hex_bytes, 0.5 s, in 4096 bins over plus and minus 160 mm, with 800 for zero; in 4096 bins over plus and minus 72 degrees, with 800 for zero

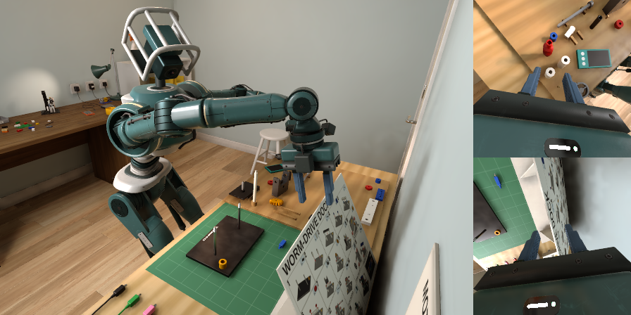R 182 343 534, 23 96 -14, 82 -27 -51, 50. L 330 541 1337, 9 79 -61, -99 0 -15, 44. Base. Camera 637, 1 42 91, 100 -3 0

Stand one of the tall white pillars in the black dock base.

8008008008008008008B67BB7F1919800800800992800800800
